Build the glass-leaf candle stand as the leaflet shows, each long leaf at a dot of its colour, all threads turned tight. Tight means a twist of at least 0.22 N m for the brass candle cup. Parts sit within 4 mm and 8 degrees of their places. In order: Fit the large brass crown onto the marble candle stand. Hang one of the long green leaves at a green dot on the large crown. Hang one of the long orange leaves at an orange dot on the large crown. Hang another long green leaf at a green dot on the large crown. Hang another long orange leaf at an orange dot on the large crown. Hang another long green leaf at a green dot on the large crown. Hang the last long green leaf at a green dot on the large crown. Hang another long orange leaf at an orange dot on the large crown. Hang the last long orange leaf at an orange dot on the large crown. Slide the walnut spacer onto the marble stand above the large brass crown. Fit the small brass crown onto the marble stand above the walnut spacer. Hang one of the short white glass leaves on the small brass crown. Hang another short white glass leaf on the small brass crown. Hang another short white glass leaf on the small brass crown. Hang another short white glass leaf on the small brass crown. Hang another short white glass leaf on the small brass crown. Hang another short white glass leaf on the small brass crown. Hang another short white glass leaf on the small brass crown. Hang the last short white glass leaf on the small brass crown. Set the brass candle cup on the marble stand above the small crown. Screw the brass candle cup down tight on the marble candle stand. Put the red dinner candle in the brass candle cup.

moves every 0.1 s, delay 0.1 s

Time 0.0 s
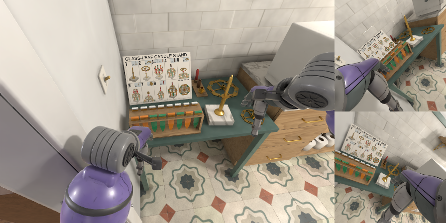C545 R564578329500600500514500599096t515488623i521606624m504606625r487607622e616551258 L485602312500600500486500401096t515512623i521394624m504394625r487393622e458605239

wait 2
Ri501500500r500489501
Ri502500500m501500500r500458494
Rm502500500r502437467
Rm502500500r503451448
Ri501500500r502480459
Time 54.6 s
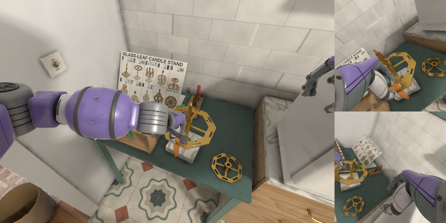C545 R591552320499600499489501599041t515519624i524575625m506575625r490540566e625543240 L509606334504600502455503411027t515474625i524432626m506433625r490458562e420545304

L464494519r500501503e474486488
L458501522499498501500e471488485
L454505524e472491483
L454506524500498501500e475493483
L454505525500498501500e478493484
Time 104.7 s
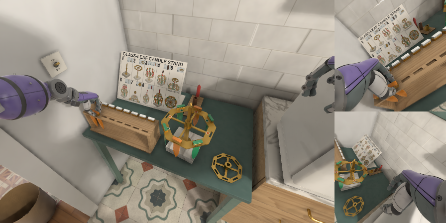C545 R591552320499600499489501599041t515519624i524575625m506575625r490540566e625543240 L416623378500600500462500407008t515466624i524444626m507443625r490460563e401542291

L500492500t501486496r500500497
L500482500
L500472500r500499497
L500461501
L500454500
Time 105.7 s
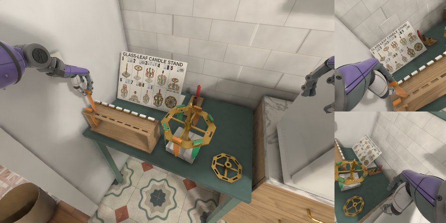C545 R591552320499600499489501599041t515519624i524575625m506575625r490540566e625543240 L419590378500600500466500406007t515466624i523444626m506443625r490458557e394524285

L531486496499485500500
L537492495499483500500e508486508
L539494495500482500500
L540494495500481500500
L539495495500481500500
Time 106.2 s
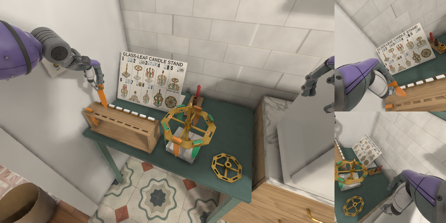C545 R591552320499600499489501599041t515519624i524575625m506575625r490540566e625543240 L437583376500600499495499400007t515466624i523444626m506443625r490457556e398518290

L540494495501481500500
L540495494500481500500e526490521
L540495494500482500500e530490522
L540494495500482500500e533492522
L541494494500481500500e538493522
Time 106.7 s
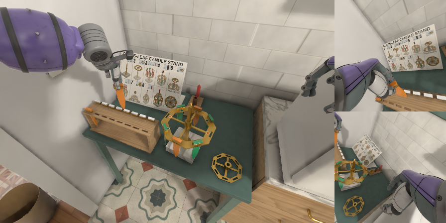C545 R591552320500600499489501599041t515519624i524575625m506575625r490540566e625543240 L458580373500600500530500405007t515466624i523444626m506443625r490457556e413514301

L539495494500481500500e539495520
L540494495500482500500e542495518
L539496495499482500500e545498517
L540494495500482500500e547499514
L539497494500482500500e547502511
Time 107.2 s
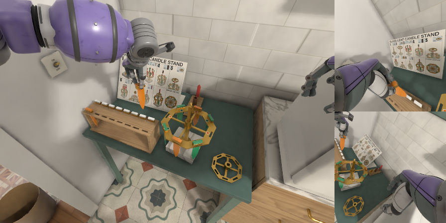C545 R591552320500600499489501599041t515519624i524575625m506575625r490540566e625543240 L480577370500600500561500421007t515466624i523444626m506443625r490457556e436512311

L538498494500482500500e547503508
L537500494500483500500e548506506
L530503496500486500500e540508503
L523507497500488500500e534509501
L514511498500492500500
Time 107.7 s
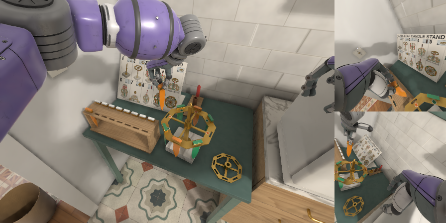C545 R591552320500600499489501599041t515519624i524575625m506575625r490540566e625543240 L499578368500600499582500443007t515466624i523444626m506443625r490457556e459515314

L508511499500495500500
L502508500
L500505500
L500502500
L500501500
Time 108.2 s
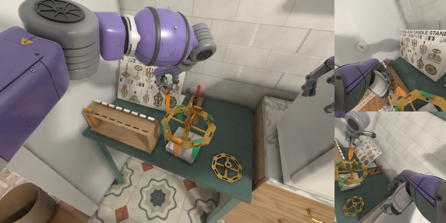C545 R591552320499600499489501599041t515519624i524575625m506575625r490540566e625543240 L502582367500600499586500449007t515466624i523444626m506443625r490457556e463518314

Lm500505498
hold
hold
L500500500501499500500
L499501500501498500500
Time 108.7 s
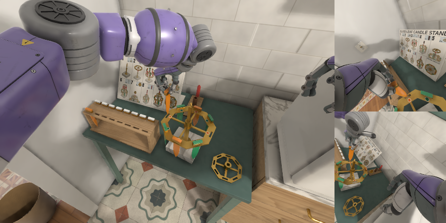C545 R591552320499600499489501599041t515519624i524575625m506575625r490540566e625543240 L502582367500600500586500449008t515466624i523444626m506443625r490457556e463518314

L499503500501497499500
L499504500501497499500
L499505500501498499500
L500505500
L500505500501499500500
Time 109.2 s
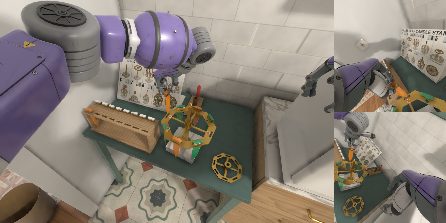C545 R591552320499600499489501599041t515519624i524575625m506575625r490540566e625543240 L502584367501600502588500453008t515466624i523444626m506443625r490457556e462520314

L500505500
L500505500500500500500
L500503500
hold
hold
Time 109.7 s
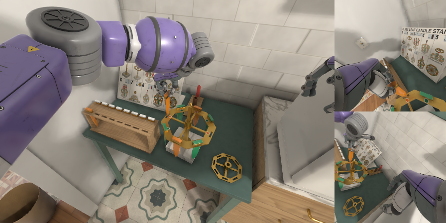C545 R591552320499600499489501599041t515519624i524575625m506575625r490540566e625543240 L502586367501600502589500453008t515466624i523444626m506443625r490457556e463521314

L500503500
L500508500499499500500
L500516500499499501500
L501523500499499501500
L500530500
